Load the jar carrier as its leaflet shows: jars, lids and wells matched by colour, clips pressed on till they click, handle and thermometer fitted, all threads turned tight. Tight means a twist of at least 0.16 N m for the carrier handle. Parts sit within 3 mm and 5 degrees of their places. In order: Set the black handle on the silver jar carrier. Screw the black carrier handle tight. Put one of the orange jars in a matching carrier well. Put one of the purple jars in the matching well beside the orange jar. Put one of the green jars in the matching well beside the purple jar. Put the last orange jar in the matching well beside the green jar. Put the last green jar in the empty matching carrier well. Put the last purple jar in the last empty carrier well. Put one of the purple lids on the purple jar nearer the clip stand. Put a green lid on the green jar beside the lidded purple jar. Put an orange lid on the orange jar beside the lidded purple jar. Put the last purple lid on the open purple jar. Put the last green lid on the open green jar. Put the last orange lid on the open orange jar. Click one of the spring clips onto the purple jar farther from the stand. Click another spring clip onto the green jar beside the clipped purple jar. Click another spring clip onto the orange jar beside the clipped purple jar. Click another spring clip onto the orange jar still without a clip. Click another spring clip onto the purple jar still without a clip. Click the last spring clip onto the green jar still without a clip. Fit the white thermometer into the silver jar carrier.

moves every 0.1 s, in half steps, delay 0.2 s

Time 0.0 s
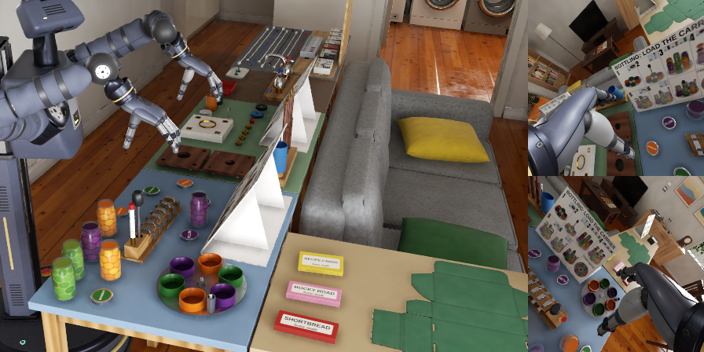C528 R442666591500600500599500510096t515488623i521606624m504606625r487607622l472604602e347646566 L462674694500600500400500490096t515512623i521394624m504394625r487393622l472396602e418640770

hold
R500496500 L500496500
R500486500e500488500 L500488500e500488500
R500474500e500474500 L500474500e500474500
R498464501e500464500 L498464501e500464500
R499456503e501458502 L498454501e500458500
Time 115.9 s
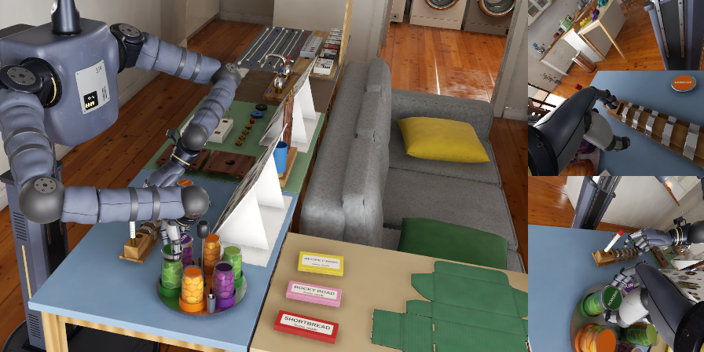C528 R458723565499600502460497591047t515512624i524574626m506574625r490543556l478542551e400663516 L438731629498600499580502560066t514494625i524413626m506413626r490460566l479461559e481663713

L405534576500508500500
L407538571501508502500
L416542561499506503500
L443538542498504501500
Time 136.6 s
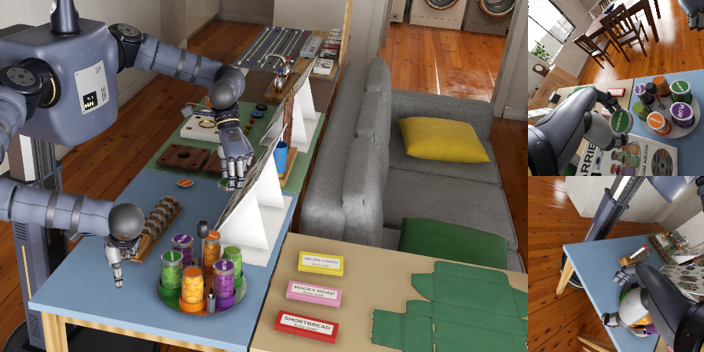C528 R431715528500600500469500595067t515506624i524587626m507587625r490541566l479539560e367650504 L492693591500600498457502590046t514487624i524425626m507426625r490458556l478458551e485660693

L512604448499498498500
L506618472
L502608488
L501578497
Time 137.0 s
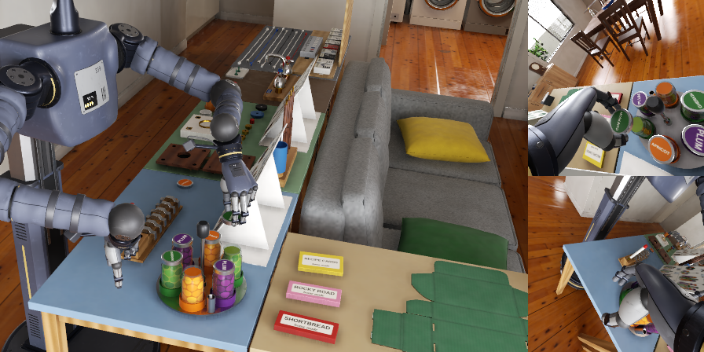C528 R431715528500600500469500595067t515506624i524587626m507587625r490541566l479539560e367650504 L494709578501600499456502590046t514487624i524425626m507426625r490458556l478458551e483666682

L500544500
L499520503
hold
hold
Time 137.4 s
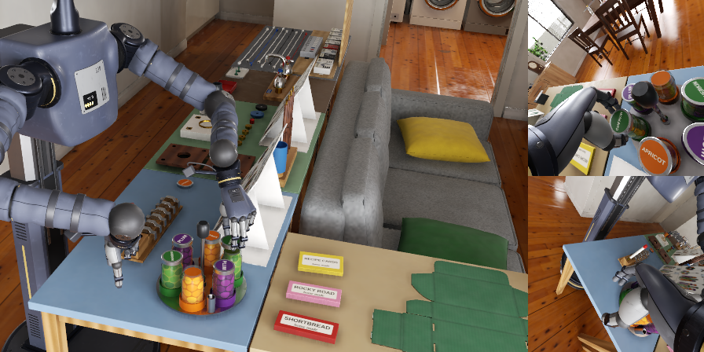C528 R431715528500600500469500595067t515506624i524587626m507587625r490541566l479539560e367650504 L494724577501600498456503590046t514487624i524425626m507426625r490458556l478458551e478675681

L501500502
L502506499
L506516498500500504500
L506522498
L504520499499500503500e499502498
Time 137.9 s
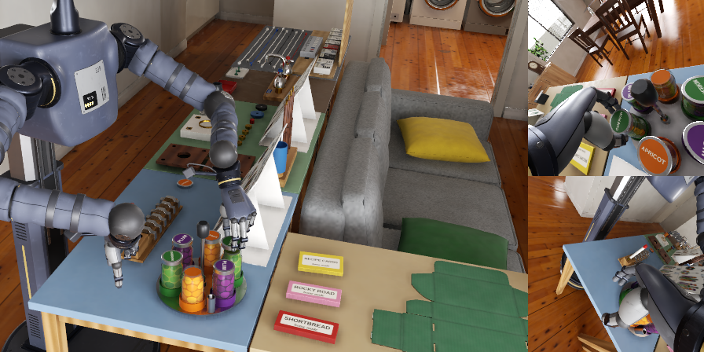C528 R431715528500600500469500595067t515506624i524587626m507587625r490541566l479539560e367650504 L495725577501600498456502590046t514487624i524425626m507426625r490458556l478458551e478675680

L500516500
hold
hold
Lt503483498r500499500
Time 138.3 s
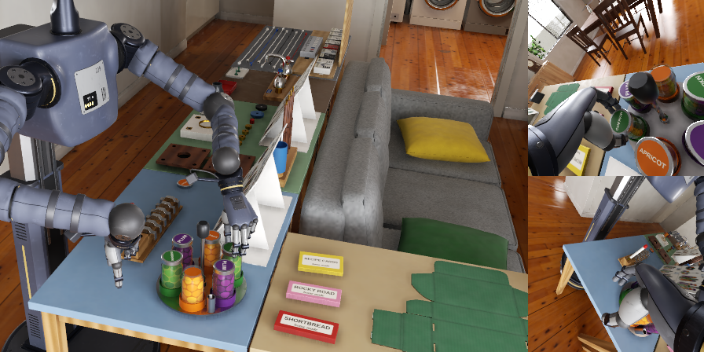C528 R431715528500600500469500595067t515506624i524587626m507587625r490541566l479539560e367651504 L495728577499600497456502590046t514487624i524425626m507426625r490458556l478458551e478676680

hold
Lt501491499i500504499m500504499
L501502502t499500500i500501500m500500501r500501500
Lt499501500i500499500m500498500
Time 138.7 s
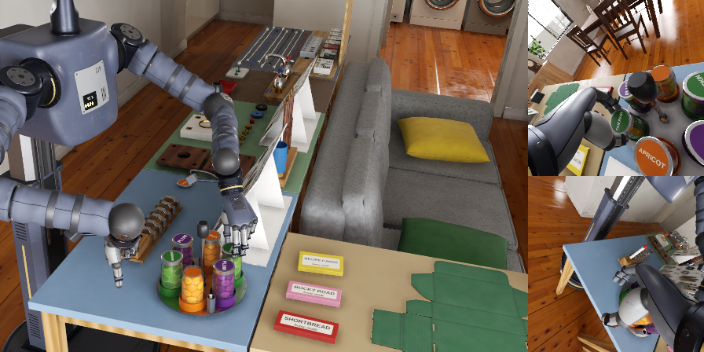C528 R431715528500600500469500595067t515506624i524587626m507587625r490541566l479539560e367651504 L495729577499600497456502590047t515487624i524425626m507426625r490457556l478458551e478676680

L500502500t499502500i500497500m500497500
L500500500t499503500i500496500m500496499
L500498500t500507500i500491500m500491500r500501502l500501501
L500486500i500491500m500490500r500503503l501503503
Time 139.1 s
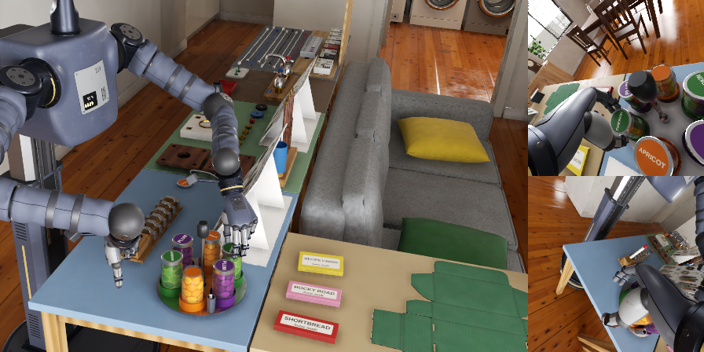C528 R431715528500600500469500595067t515506624i524587626m507587625r490541566l479539560e367651504 L495729577499600497456502590051t514489624i524423626m507424626r490458556l478458551e478676680

L500470500t501503500r500501506l500501504
L501442502t501500500l500501503
L499412503r500500504l501501505
L499388509500498500500r500500502
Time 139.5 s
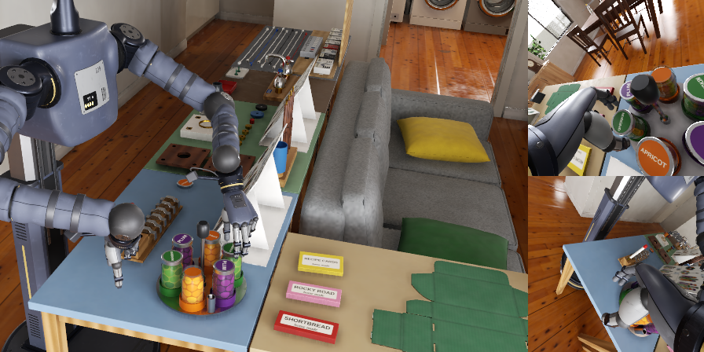C528 R431715528500600500469500595067t515506624i524587626m507587625r490541566l479539560e367651504 L495726577499600497456502590067t514495624i524413626m507413626r490460559l478460553e478675680

L497378519500496500500r500500502l501500504e527440513
L493384533500496500500r500500502l500500502
L491400549501494502500r500500502
L489430571501490502500
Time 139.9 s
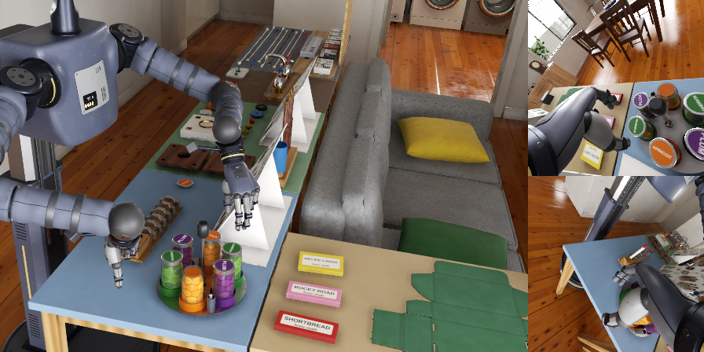C528 R431715528500600500469500595067t515506624i524587626m507587625r490541566l479539560e367650504 L495703579499600497454503589067t515494624i524413626m507413626r490460564l479461558e483665683

L488460591502486499500r500500501
L484494607502484499500
L483524616501482502500
L481546617501482502500
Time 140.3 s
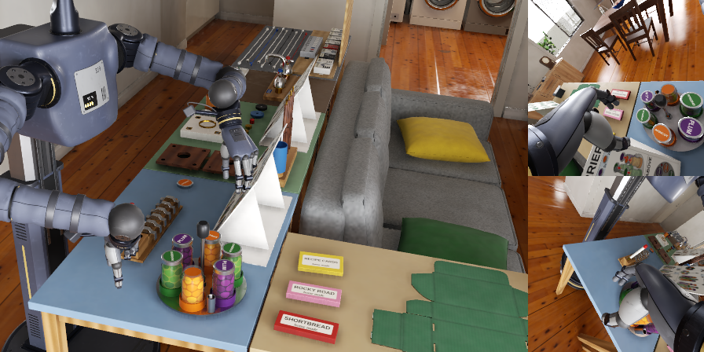C528 R431715528500600500469500595067t515506624i524587626m507587625r490541566l479539560e367651504 L493687593500600497448503585067t515494624i524413626m507413626r490460566l479461560e486659695

L479558616503482501500e460514610
L476562613503482501500e451508611
L473562612500482500500e441502607
L470562610500482500500
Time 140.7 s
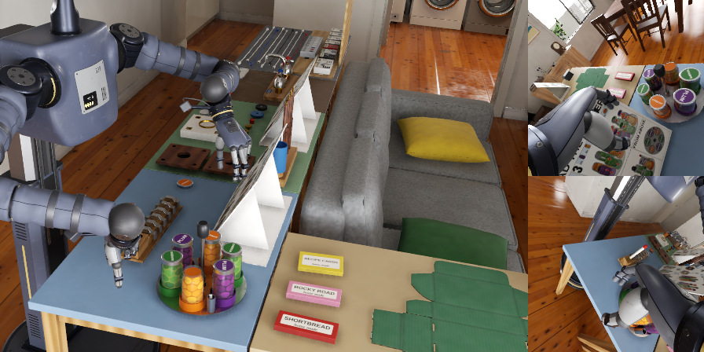C528 R431715528500600500469500595067t515506624i524587626m507587625r490541566l479539560e367650504 L489695618500600497437503578067t515494624i524413626m507413626r490460566l479461560e479662719

L465562608502484499500
L463564607503484501500
L460562606503482501500
L457562603500482500500
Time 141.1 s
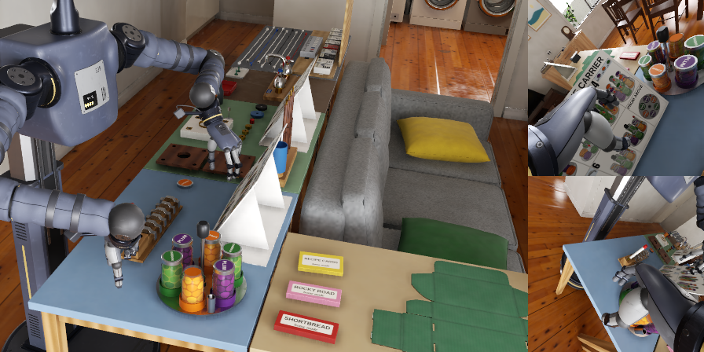C528 R431715528500600500469500595067t515506624i524587626m507587625r490541566l479539560e367650504 L483709643501600497427503568067t515494624i524413626m507413626r490460566l479461560e465661742

L451562601500482500500
L450560601502482499500
L447560600502484499500
L444560599500484500500
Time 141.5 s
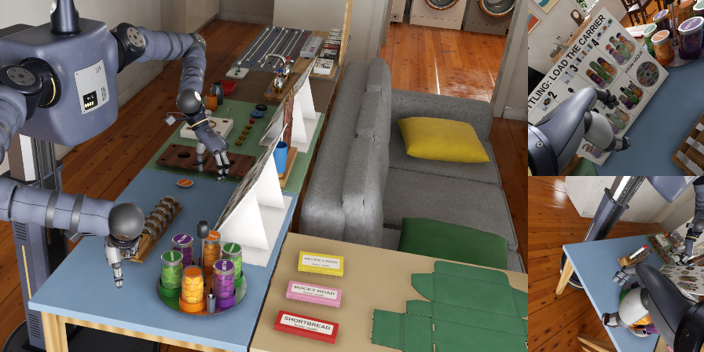C528 R431715528500600500469500595067t515506624i524587626m507587625r490541566l479539560e367650504 L473722665501600498418503558067t515494624i524413626m507413626r490460566l479461560e448652759

L444562599500482500500
L447560596502482499500
L450556591502484499500
L456546575500488500500
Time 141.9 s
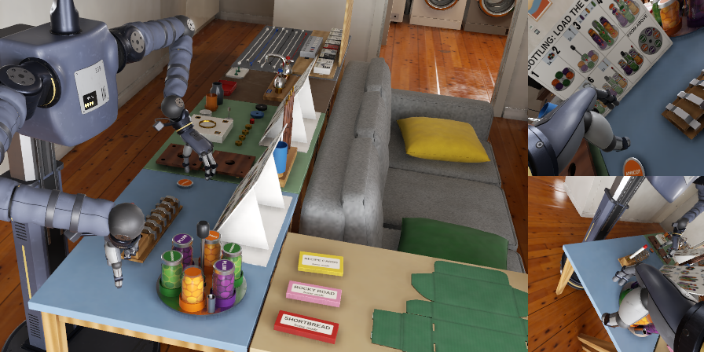C528 R431715528500600500469500595067t515506624i524587626m507587625r490541566l479539560e367650504 L460737690502600498411503545067t515494624i524413626m507413626r490460566l479461560e438639766

L471532552500492500500
L486518529500494500500
L494506511
hold
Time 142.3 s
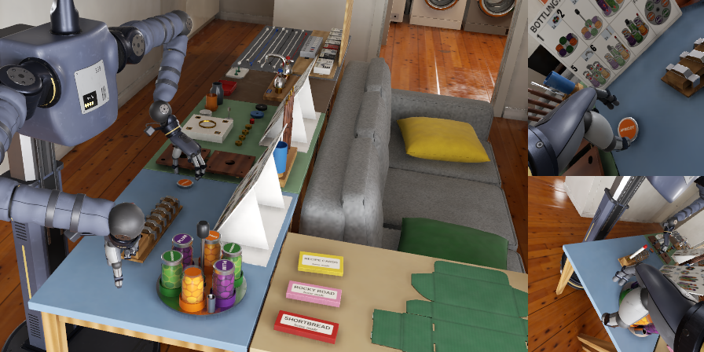C528 R431715528500600500469500595067t515506624i524587626m507587625r490541566l479539560e367650504 L452745704503600499408503538067t515494624i524413626m507413626r490460566l479461560e437638767

hold
hold
hold
L499518498t500496500i500503500m500504500
L497536497t500495500m500505500
